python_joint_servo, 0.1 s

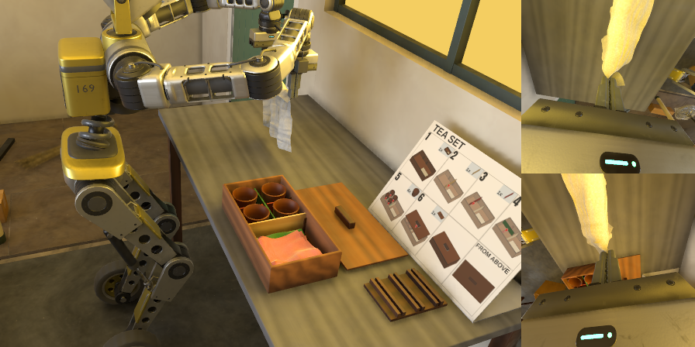R joints 101 28 -84 81 -82 102 -38, 496 -129 247, 0 0 -100, 100 5 0, 2. L joints 106 22 -91 80 103 -98 -29, 487 83 249, 0 0 -100, -100 -4 0, 1. Torso joints 364. Base. Camera -58 -1337 803, 31 79 -53, 94 -32 7
right.servo_j([1.763, 0.492, -1.469, 1.418, -1.431, 1.788, -0.668])
right.gripper.move(0.002)
left.servo_j([1.843, 0.382, -1.580, 1.389, 1.805, -1.712, -0.509])
left.gripper.move(0.001)
torso.move(0.364)
base.move(0.000, 0.000, 0.000)

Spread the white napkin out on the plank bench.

right.servo_j([1.745, 0.512, -1.474, 1.444, -1.442, 1.772, -0.664])
right.gripper.move(0.000)
left.servo_j([1.825, 0.402, -1.584, 1.421, 1.791, -1.696, -0.501])
left.gripper.move(0.000)
